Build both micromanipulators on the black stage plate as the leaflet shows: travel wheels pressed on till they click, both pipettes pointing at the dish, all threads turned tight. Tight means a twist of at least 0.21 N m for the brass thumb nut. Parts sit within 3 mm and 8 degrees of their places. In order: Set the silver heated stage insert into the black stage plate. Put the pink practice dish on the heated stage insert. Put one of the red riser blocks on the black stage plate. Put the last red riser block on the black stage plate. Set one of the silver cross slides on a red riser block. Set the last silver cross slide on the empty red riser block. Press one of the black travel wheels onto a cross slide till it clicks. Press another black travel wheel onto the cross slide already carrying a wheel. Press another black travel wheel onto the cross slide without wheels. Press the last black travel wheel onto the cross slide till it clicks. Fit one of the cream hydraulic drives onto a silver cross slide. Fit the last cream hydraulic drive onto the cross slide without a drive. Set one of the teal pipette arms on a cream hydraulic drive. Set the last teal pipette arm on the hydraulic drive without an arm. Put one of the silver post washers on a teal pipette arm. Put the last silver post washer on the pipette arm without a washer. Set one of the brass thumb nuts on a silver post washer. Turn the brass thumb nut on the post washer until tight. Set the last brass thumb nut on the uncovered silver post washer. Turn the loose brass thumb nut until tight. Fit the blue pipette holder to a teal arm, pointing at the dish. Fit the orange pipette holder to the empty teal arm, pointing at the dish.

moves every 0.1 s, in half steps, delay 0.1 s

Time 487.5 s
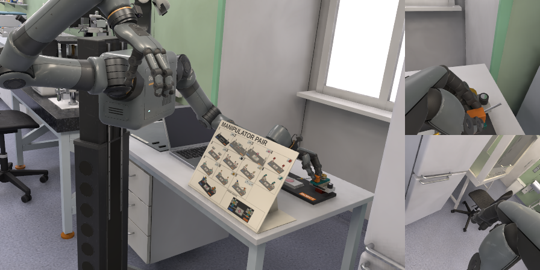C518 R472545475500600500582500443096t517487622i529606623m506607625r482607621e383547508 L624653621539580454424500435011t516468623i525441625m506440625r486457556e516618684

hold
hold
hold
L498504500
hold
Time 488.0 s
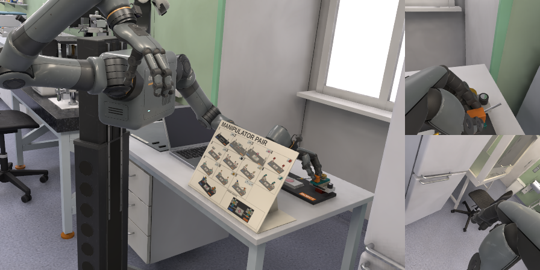C518 R472545475500600500582500443096t517487622i529606623m506607625r482607621e383547508 L624653620540580454424500435011t516468623i525441625m506440625r486457556e516618684

L500504498
L500502500
hold
L500500500
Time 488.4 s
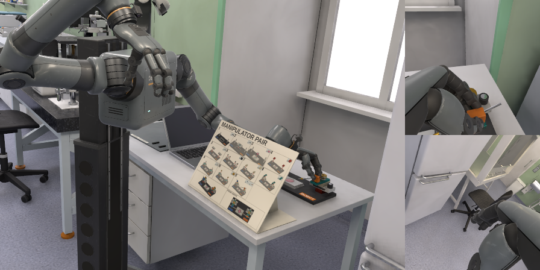C518 R472545475500600500582500443096t517487622i529606623m506607625r482607621e382547508 L624653621539580454424500435011t516468623i525441625m506440625r486457556e516618684

L500498500
L500500500
L500504502
hold
L500506500
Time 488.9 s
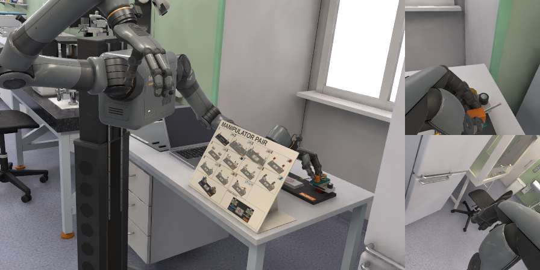C518 R472545475500600500582500443096t517487622i529606623m506607625r482607621e383547508 L624653621539580454424500435011t516468623i525441625m506440625r486457556e516618684

L500508500
L500508502
L500506502
L502504500
L502504502
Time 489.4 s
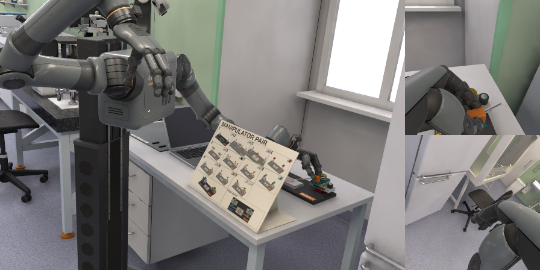C518 R472545475500600500582500443096t517487622i529606623m506607625r482607621e383547508 L624653621539580454424500435011t517468623i525441625m506440624r486457556e516618684

L500504502
hold
hold
L500500502
Lt501488496i500508497m500503499
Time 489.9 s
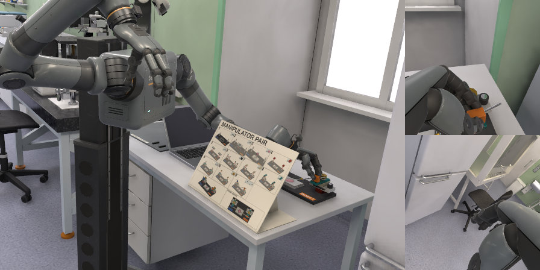C518 R472545475500600500582500443096t517487622i529606623m506607625r482607621e383547508 L624653621539580454424500435011t517468623i525441625m506440625r486457556e516618684

Lt500496499i500503499m500501500
Lt500501500i500499500m500499500
Lt500501500
Lt500501500i500498500m500498500
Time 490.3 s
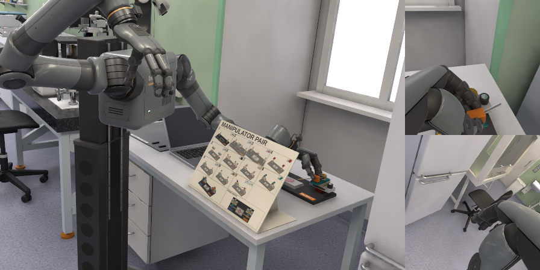C518 R472545475500600500582500443096t517487622i529606623m506607625r482607621e383547508 L624653621539580454424500435014t516470624i525440625m506439625r486457556e516618684

Lt500502500i500498500m500497500
Lt501505500i501493500m500493500r500501502
Lm500492500r500501505
Lt500501500m500492501r500501505
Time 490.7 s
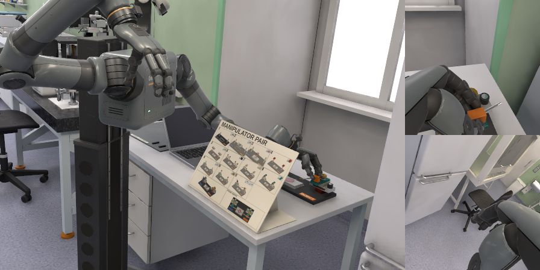C518 R472545475500600500582500443096t517487622i529606623m506607625r482607621e383547508 L623653621539580454424500435021t517474624i525436625m506437624r487458557e516618684

Li500499499m500493501r500501505
L504494501t500498500m500494501r500501505
L504476499r500501505
L502452502502502500500m500495501
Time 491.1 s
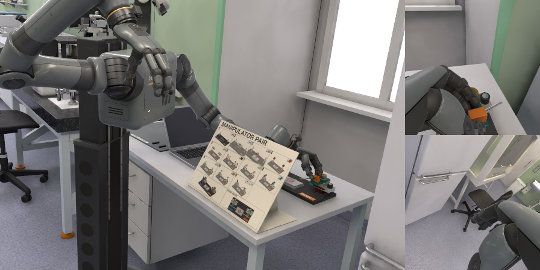C518 R472545475500600500582500443096t517487622i529606623m506607625r482607621e383547508 L623653621539580454424499435024t517474624i525433625m506432624r487459564e516618685

L493436523509510506500m500497501
L480430549516522513500m500503500e508454563
L461430572527532520500m500504500e503432586
L444432582536540522500t500504500i500496500m500500499e493418594
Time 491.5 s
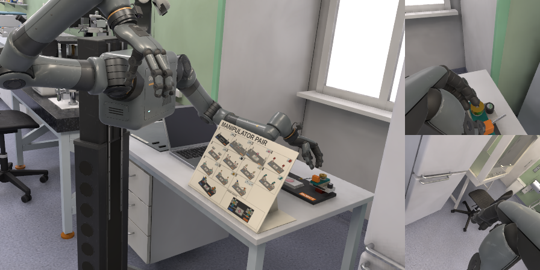C518 R472545475500600500582500443096t517487622i529606623m506607625r482607621e383547508 L619637631526588459416500446024t517473624i525433624m506431625r487460566e517609697

L430440582541546521500t500509500i501491500m500492500e483410592
L424446580543548519500t500514500i501486500m500487500
L418448579543546517500t500517500i502484500m500484500
L418450579540540512500t500515500i501486500m500486500
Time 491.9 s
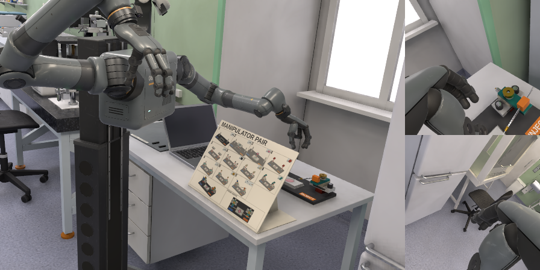C518 R472545475500600500582500443096t517487622i529606623m506607625r482607621e383547508 L605627647507598480404501473046t517484624i526422625m506421625r487460566e511589715

L423456578531530508500
L432462572519520506500
L451474559509510504500
L471486543
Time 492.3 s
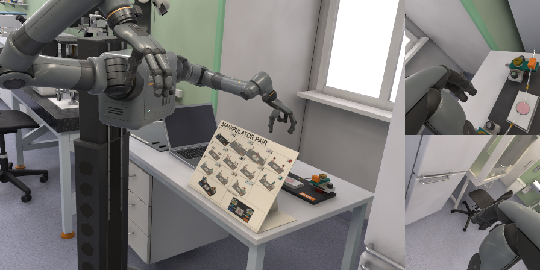C518 R472545475500600500582500443096t517487622i529606623m506607625r482607621e383547508 L589618663500600499400500492069t517496624i527411625m506410625r487460566e496580725

L487494524
hold
hold
hold
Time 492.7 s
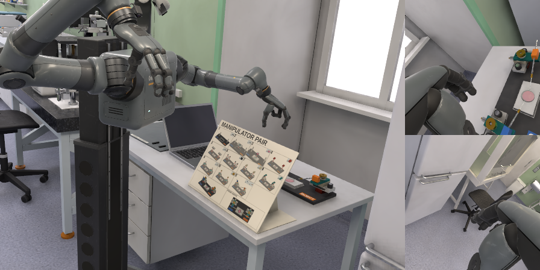C518 R472545475500600500582500443096t517487622i529606623m506607625r482607621e383547508 L586617668500600500400500492070t517496624i527411625m506410625r487460566e493581725

hold
hold
hold
hold
